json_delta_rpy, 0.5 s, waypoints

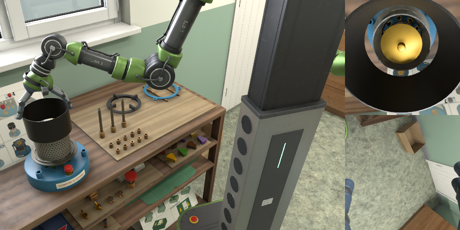R 211 -215 227, 55 3 -84, 84 5 55, 126, tips 0 -75 146, 12 74 147, -12 74 147. L 178 744 283, -1 0 -100, -18 98 0, 126, tips 0 83 140, 12 -84 140, -12 -84 140. Base. Camera -818 644 909, 77 -29 -57, -33 -94 3

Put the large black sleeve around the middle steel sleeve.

{"right": {"rotation": {"roll": 0.1, "pitch": 0.0, "yaw": 0.0}, "index": {"index_x": 0.0, "index_y": -0.1, "index_z": 0.0}, "middle": {"middle_x": 0.0, "middle_y": -0.1, "middle_z": 0.0}}, "left": {"position": {"x": 0.1, "y": 0.5, "z": -78.5}, "rotation": {"roll": -0.1, "pitch": 0.0, "yaw": 0.0}, "thumb": {"thumb_x": 0.0, "thumb_y": -31.7, "thumb_z": 9.8}, "index": {"index_x": 0.0, "index_y": 26.1, "index_z": 8.8}, "middle": {"middle_x": 0.0, "middle_y": 23.7, "middle_z": 8.4}}}
